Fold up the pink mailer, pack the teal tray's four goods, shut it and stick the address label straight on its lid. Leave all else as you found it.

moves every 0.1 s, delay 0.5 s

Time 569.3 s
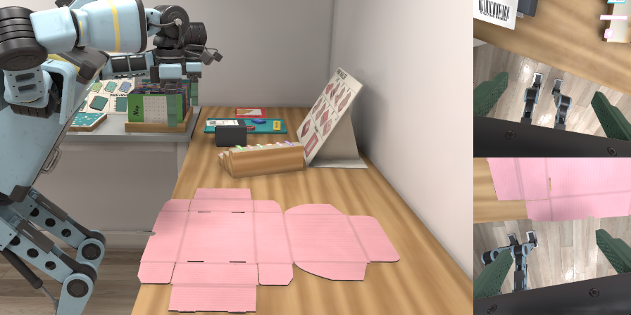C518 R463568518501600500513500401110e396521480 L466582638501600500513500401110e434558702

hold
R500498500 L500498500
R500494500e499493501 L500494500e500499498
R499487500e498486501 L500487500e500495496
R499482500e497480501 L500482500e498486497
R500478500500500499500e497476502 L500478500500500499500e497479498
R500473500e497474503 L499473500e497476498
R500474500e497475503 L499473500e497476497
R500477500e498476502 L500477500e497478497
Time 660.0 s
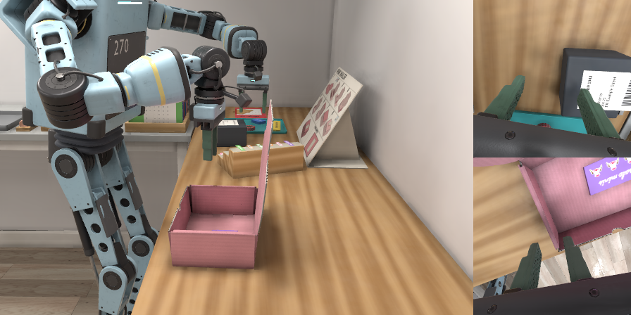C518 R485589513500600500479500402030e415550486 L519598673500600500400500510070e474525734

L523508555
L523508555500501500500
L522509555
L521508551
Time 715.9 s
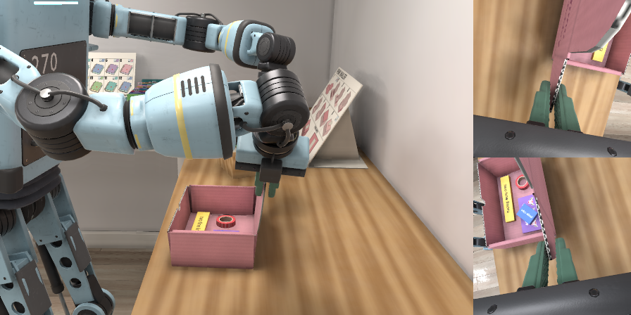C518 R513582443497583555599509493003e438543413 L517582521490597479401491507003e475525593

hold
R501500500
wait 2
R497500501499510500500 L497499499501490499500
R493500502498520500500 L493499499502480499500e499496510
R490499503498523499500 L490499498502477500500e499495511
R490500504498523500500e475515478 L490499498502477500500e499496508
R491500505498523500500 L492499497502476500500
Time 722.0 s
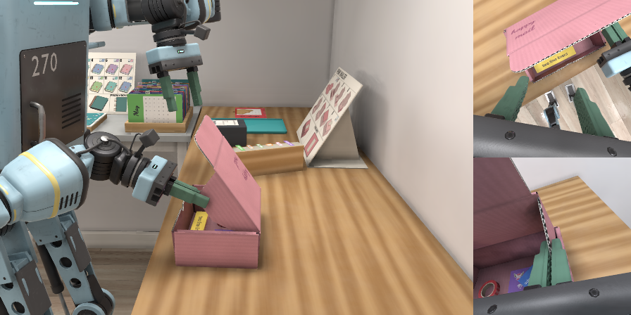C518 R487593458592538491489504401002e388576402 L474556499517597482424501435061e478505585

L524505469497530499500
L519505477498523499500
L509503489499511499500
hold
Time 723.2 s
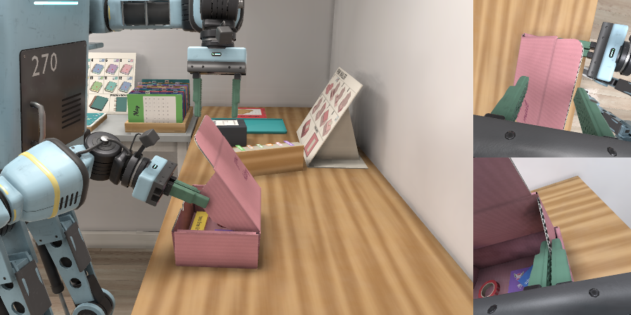C518 R487593458592538491489504401002e388576402 L490557476498597474400500507061e477510566

L488521501
L491524501
L495525501e500509501
L499526501
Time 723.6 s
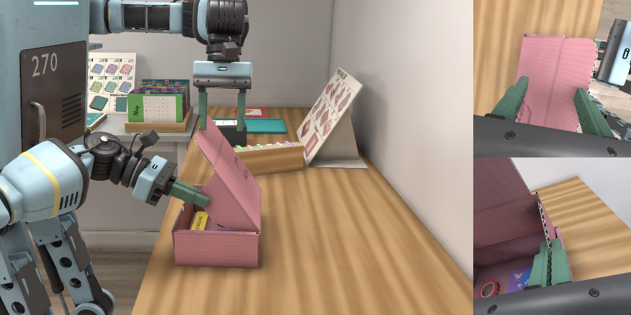C518 R487593457592538491489504401002e388576402 L491565475498597474400500508061e477515566

L503524500
L505515500
L505503500
L501487500
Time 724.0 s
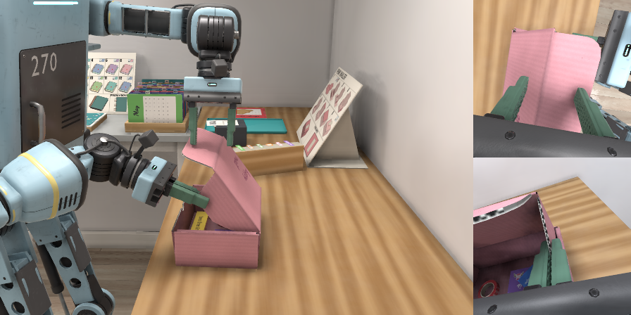C518 R487593457592537491489503401002e388576402 L487574476497596474400499508061e477519567

L498476500
L498481500
hold
hold
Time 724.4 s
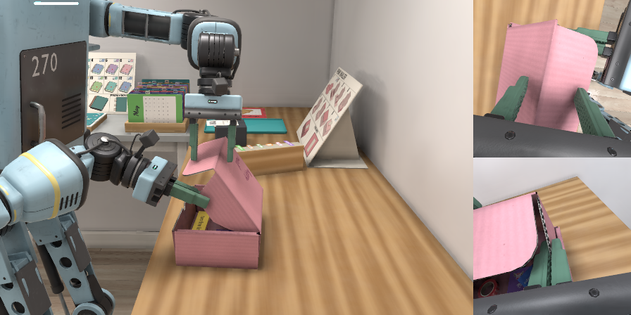C518 R487593457592537490488503401002e388576403 L488579476497597474400499508061e477522566

hold
R500500500500500500516
hold
hold
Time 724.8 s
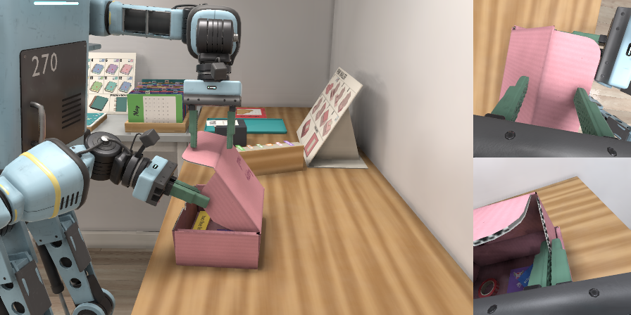C518 R487593457592537490488503401002e388576403 L487573476498597474400500508061e477519567

hold
R493497499500495501500
R480490496499487502500e488475468
R481491484496483506500e490459456
R496498466492485514500e500448456 L500500499
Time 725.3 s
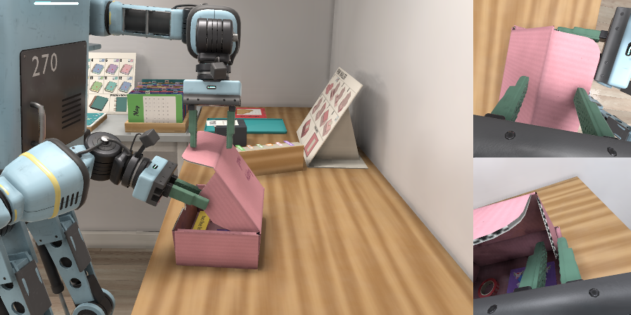C518 R487593457592537490488503401018e388576402 L487572476498597474400500508061e477519567

R511503460489486518500
R520503469490484518500
R523504480491482518500
R525502490492480517500
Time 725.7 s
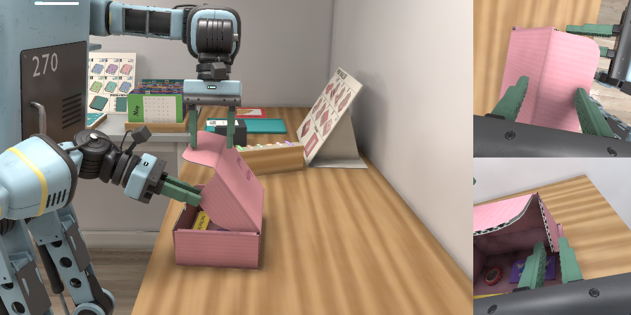C518 R481590455591541504504500400018e385567391 L487572476498597474400500508061e477519567

R526502497493478516500
R528502501493477515500
R528502504493476514500
R528503508493476513500
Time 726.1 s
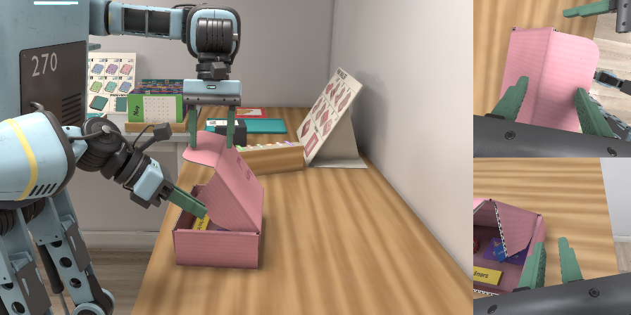C518 R488592442575565516529489405018e392547380 L487572476498597474400500508061e477519567

R530505514493475512500
R531506520493473509500
R531508525493473507500
R529509526493475505500
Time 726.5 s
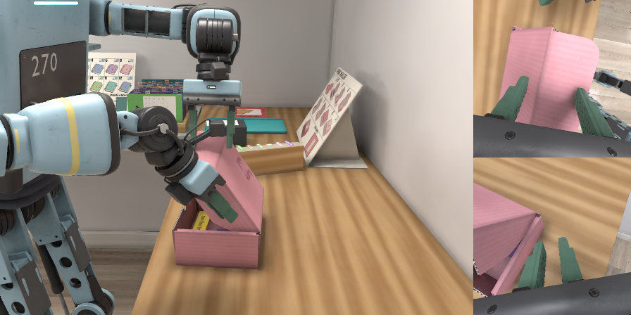C518 R500593441551581529561490421018e408539383 L487572476498597474400500507061e477519567

R527511528493477504500
R522515530493480503500
R517520532493483502500
R511523532493487502500
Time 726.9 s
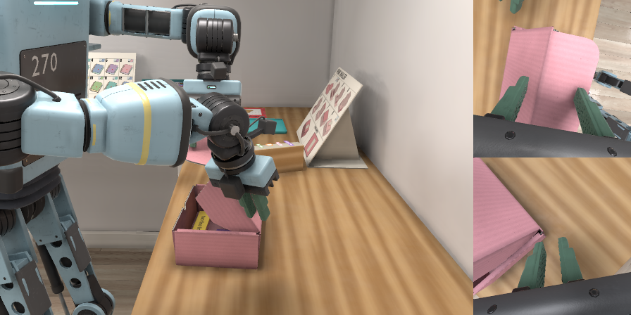C518 R514595449526590535587494452018e429538399 L487572476498597474400500507061e477519567

R506523531494490501500
R498520523496493501500
R491517513497497502500
R486514507498499502500
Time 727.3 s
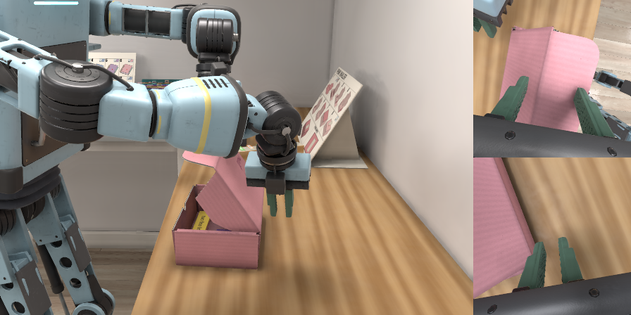C518 R524602462510594532598496481018e445538424 L487572476498597474400500507061e477519567

R485510505499500502500
R490506502 L500500500
hold
hold
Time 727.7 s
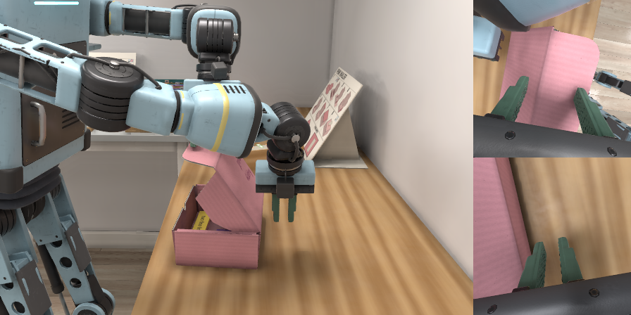C518 R524610473504596527600498493018e449540439 L488572476498597474400500507061e477519567

hold
L499509501500501502500
L497517501500502503500
L497521501
